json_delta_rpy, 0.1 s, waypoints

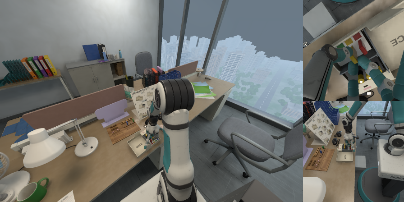R 424 -122 821, -9 6 -99, 98 20 -8, 14, tips 0 -15 148, 113 -37 129, 9 12 148, -9 11 148, -112 -37 129. Base. Camera 16 141 1550, 68 -42 -60, -52 -85 0

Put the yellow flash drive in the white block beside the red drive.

{"arm": {"position": {"x": 0.2, "y": 0.3, "z": -6.9}, "grip": 0.00, "thumb": {"thumb_x": 0.0, "thumb_y": 7.6, "thumb_z": -3.8}, "index": {"index_x": -0.1, "index_y": 0.5, "index_z": 0.8}, "middle": {"middle_x": -7.1, "middle_y": -5.7, "middle_z": -4.2}, "ring": {"ring_x": 6.2, "ring_y": -4.6, "ring_z": -3.5}, "little": {"little_x": -0.3, "little_y": 0.4, "little_z": 0.2}}, "base": {"forward": -0.1, "left": -0.1, "turn_left": 0.0}}
